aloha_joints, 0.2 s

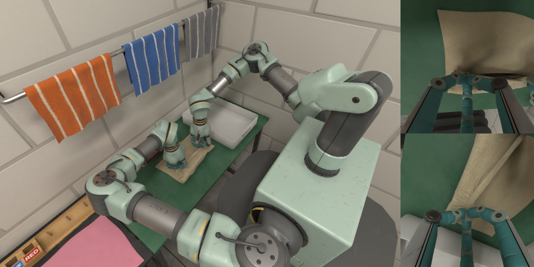R joints 105 28 -125 105 -103 70 -128, 477 -145 865, -1 0 -100, 100 0 -1, 1, tips 0 -9 142, 8 4 142, -8 3 142. L joints 88 18 -101 98 -116 84 2, 478 6 865, 0 -14 -99, 59 -80 11, 0, tips 0 8 143, 6 -3 143, -4 -2 143. Torso joints 347. Base. Camera 49 362 1625, 45 -53 -72, -78 -62 -3
[1.542, 0.317, -1.756, 1.708, -2.033, 1.474, 0.028, 0.00, 0.000, 0.008, 0.143, 0.006, -0.003, 0.143, -0.004, -0.002, 0.143, 1.830, 0.484, -2.185, 1.835, -1.793, 1.226, -2.234, 0.01, 0.000, -0.009, 0.142, 0.008, 0.004, 0.142, -0.008, 0.003, 0.142, 0.347, 0.000, 0.000, 0.000]

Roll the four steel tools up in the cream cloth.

[1.533, 0.316, -1.760, 1.700, -2.038, 1.467, 0.025, 0.23, 0.000, -0.016, 0.126, -0.024, 0.014, 0.114, 0.025, 0.015, 0.114, 1.816, 0.480, -2.187, 1.823, -1.800, 1.217, -2.233, 0.16, 0.000, 0.012, 0.128, -0.020, -0.011, 0.117, 0.019, -0.011, 0.118, 0.347, 0.000, 0.000, 0.000]
